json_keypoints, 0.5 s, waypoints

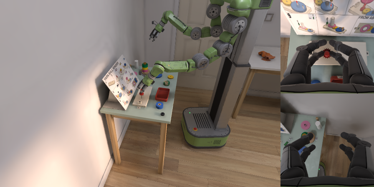R 585 -341 301, 57 -5 -82, -8 -100 0, 70, tips 18 -43 147, 18 43 147, -18 43 147, -18 -43 147. L 710 268 112, 56 -15 -82, -25 -97 0, 5, tips 18 12 144, 18 -9 144, -18 -14 146, -18 14 146. Base. Camera 683 1381 902, 2 -80 -60, -100 0 -3
{"right": {"points": [516.9, -334.9, 398.9, 589.3, -295.7, 300.7, 581.7, -385.3, 300.5], "thumb": [18.4, -43.2, 146.8], "index": [18.4, 42.8, 146.7], "middle": [-18.4, 42.8, 146.6], "ring": [-18.4, -42.8, 146.6]}, "left": {"points": [643.3, 285.3, 210.3, 707.2, 255.8, 112.3, 713.4, 280.0, 112.2], "thumb": [18.4, 11.7, 144.3], "index": [18.4, -9.2, 143.7], "middle": [-18.4, -14.2, 145.9], "ring": [-18.4, 13.8, 145.8]}, "base": [0.0, 0.0, 0.000]}

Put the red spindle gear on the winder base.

{"right": {"points": [516.6, -334.9, 398.9, 589.1, -295.7, 300.7, 581.5, -385.5, 300.6], "thumb": [18.4, -43.0, 146.8], "index": [18.4, 43.5, 146.2], "middle": [-18.4, 43.5, 146.2], "ring": [-18.4, -42.5, 146.2]}, "left": {"points": [642.8, 284.5, 192.2, 708.4, 257.8, 94.8, 713.3, 277.1, 94.9], "thumb": [18.4, 1.7, 139.9], "index": [18.4, 4.0, 137.6], "middle": [-18.4, 5.8, 136.5], "ring": [-18.4, -5.9, 136.3]}}
